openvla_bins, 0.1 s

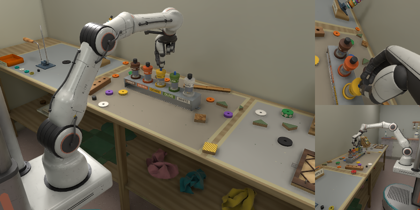R 20 -222 1427, -1 87 50, -15 -50 85, 11, tips 21 50 176, 34 83 177, 7 82 177, -14 61 80, -31 60 72. Base. Camera 1518, 1 -86 -50

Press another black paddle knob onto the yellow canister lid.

128 128 128 128 128 128 0 128 128 128 128 128 128 128 128 128 128 128 128 128 128 128 128 128 128
